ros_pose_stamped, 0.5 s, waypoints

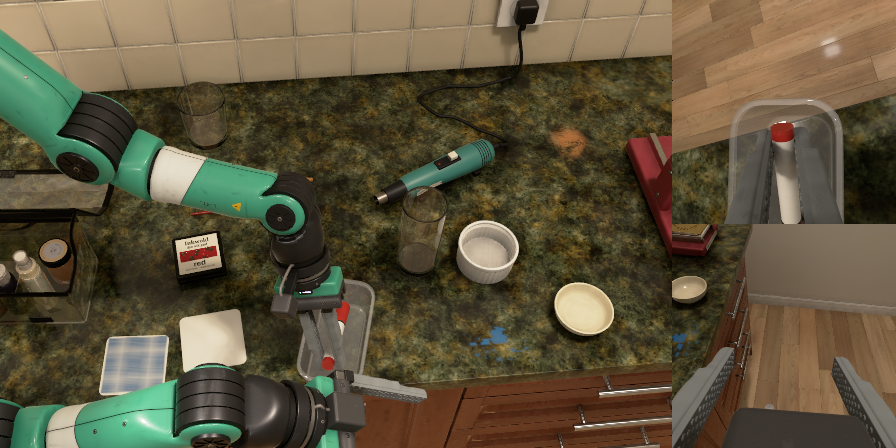R 535 -200 1111, 84 0 -54, 0 -100 0, 80. L 451 -37 967, 17 -44 -88, -95 15 -26, 16. Base. Camera 422 -465 1896, 5 57 -82, 100 -9 0
right_pose: {position: {x: 0.5349, y: -0.1996, z: 1.1110}, orientation: {x: 0.877, y: 0.000, z: 0.481, w: 0.000}}
right_gripper: {position: 0.0800}
left_pose: {position: {x: 0.4510, y: -0.0367, z: 0.9672}, orientation: {x: 0.608, y: -0.756, z: 0.231, w: 0.073}}
left_gripper: {position: 0.0156}
base: {forward: 0.0000, left: 0.0000, turn_left: 0.000}

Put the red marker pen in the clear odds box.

left_pose: {position: {x: 0.4510, y: -0.0367, z: 0.9681}, orientation: {x: 0.608, y: -0.756, z: 0.231, w: 0.073}}
left_gripper: {position: 0.0266}
base: {forward: -0.0001, left: 0.0000, turn_left: 0.000}
